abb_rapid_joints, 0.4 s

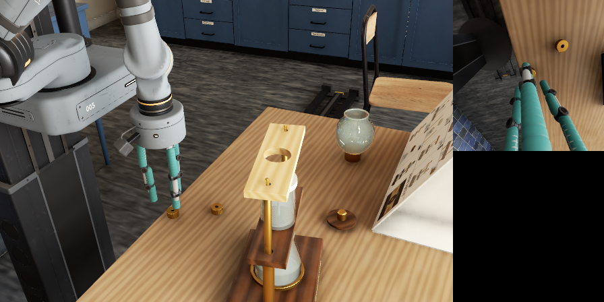R joints 76 -107 38 137 1 7 -95, 321 -19 53, -1 0 -100, 86 51 0, 49. Torso joints 833. Camera 835 -647 638, -43 74 -52, 88 48 -6
MoveAbsJ [76.1,-106.6,37.5,136.7,1.0,6.9,-94.5], vmax, fine, tool0;
g_MoveTo 48.7;
Set_torso [832.9];

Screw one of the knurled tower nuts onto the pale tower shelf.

MoveAbsJ [76.4,-106.6,38.5,136.1,1.9,6.5,-95.5], vmax, fine, tool0;
